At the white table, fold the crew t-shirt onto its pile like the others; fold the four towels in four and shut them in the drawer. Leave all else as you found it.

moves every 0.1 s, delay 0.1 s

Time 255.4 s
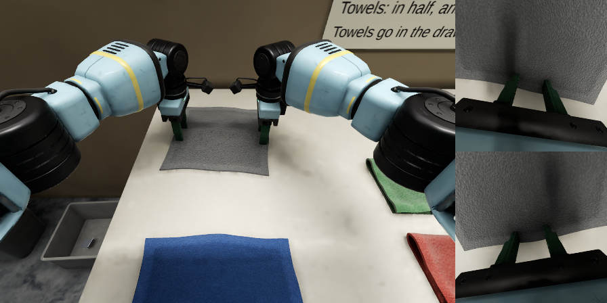C547 R525609368499600500506500600045e561551300 L465609371500600500493500400044e436552299 E500546

R501504500500500500490 L500503501499500500493
R501504500500500500490
hold
R501504500499500499503
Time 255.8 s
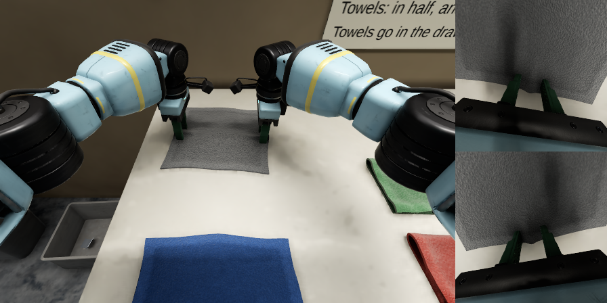C547 R525609368499600501506499600035e562551300 L465609371500600500493500400037e437552299 E500546

R501504500499500499496 L499503500500500500494
hold
hold
hold
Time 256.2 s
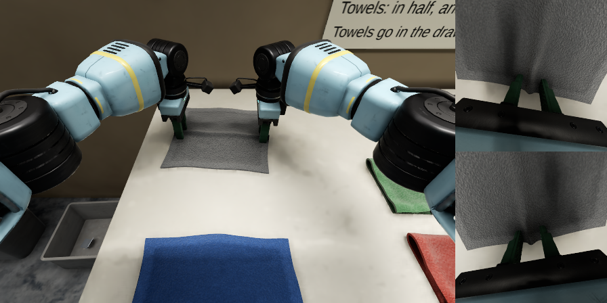C547 R525609368500600500506500600032e561551300 L465609371500600500493500400031e436552299 E500546

R501504500500501500492 L499503500500500500493
hold
hold
hold
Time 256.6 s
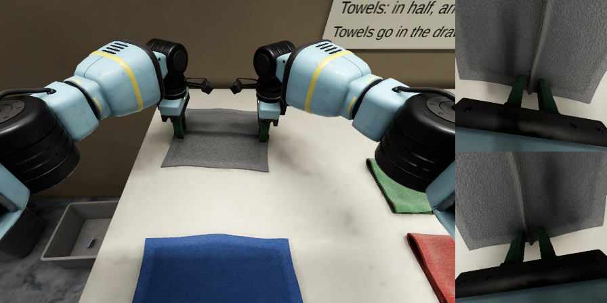C547 R525609368500600501507499600024e561551300 L465609371500600500493500400024e435552299 E500546

R501504500499500500494 L499503501500500500493
hold
hold
hold
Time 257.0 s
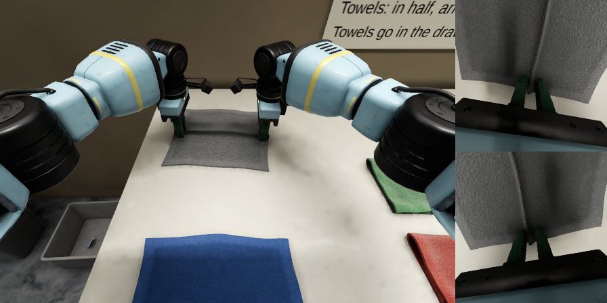C547 R525609368499600500507500600018e561551300 L465609371500600501493501400017e435552299 E500546

R500504500500500499493 L499503501499500500494
hold
hold
hold
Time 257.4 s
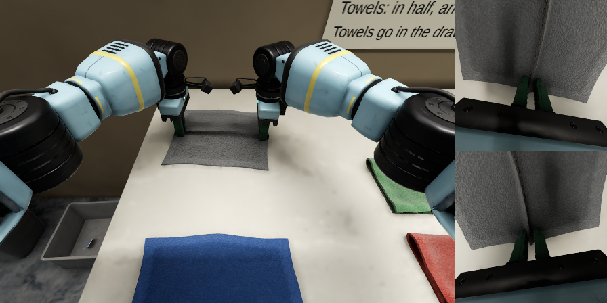C547 R525609368500600501507499600012e561551300 L464609371500600500493500400012e436552299 E500546

R501504500499500500495 L500503500500500501495
hold
hold
R501504501500500500500
L499503500
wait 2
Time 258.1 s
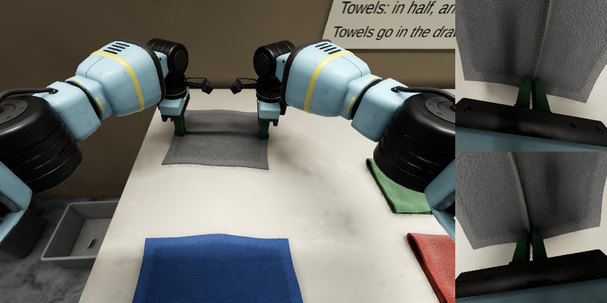C547 R525609368500600500507500600007e561551300 L465609371500600500493500400006e436552299 E500546

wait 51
R501496500501500500500 L499495499501499500500
R501487499 L499487498
R501478498502499500500e512486500 L499478498502500500500
R500472497503499500500e512481499 L500472496503500500500e483483500
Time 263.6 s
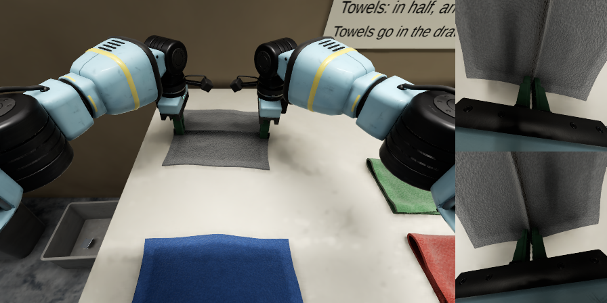C547 R525606367500600501506499600006e563550300 L464606370500600501494501400006e433551299 E500546

R501470497504500500500 L500469495503499500500e483481498
R500470497503500500500 L500470496503499500500
R501473497503499500500 L500473495503499500500
R501477496503499499500 L500477494503499500500
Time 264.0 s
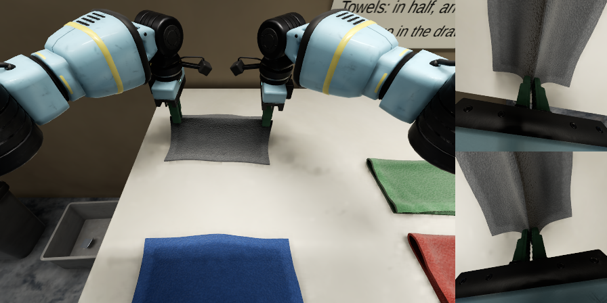C547 R525594366500600506506494600006e569542299 L464594368500600506494506400006e426544298 E500546

R501482493502499499500 L499482492503499500500
R500484492502499500500 L499485490
R500487489502499500500 L500487486502499499500
R500487485502499500500 L500487483502499499500
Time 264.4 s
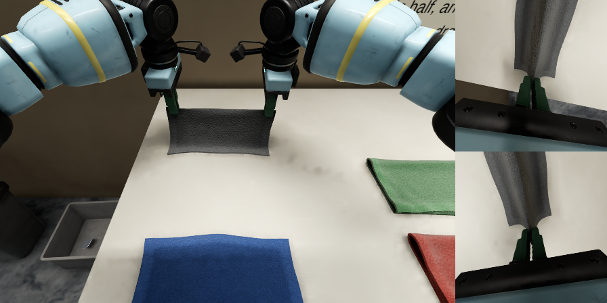C547 R525585363500599510504490599006e573538298 L464585365500599510496510401006e420540297 E500546

R500487482502499500500 L499487481502499500500
R501488481502498500500e518490494 L500488479502498500500e482492494
R501490481502498500500 L500490479502498500500e483492494
R500490481502499500500 L500491479502499500500e484494494
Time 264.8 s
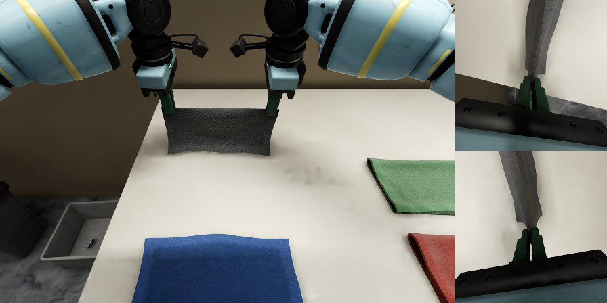C547 R525580356500599514502486599006e581534296 L464580357500599514498514401006e412537295 E500546

R500492483502499500500 L499492481501499500500e486496494
R501493485 L499493483501499500500e489495495
R501495488501499499500 L500495486501499500500
R501496491 L500496490
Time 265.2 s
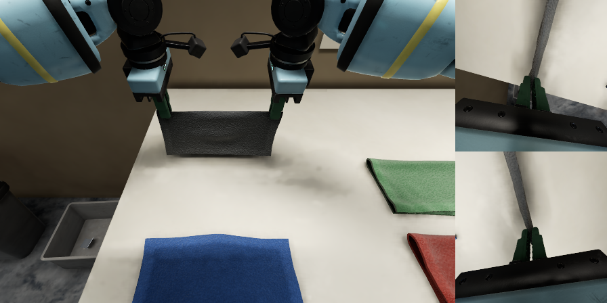C547 R525576349499599517500483599006e587532294 L465576348500599517500517401006e405535292 E500546

R500498495 L500497495
hold
hold
hold
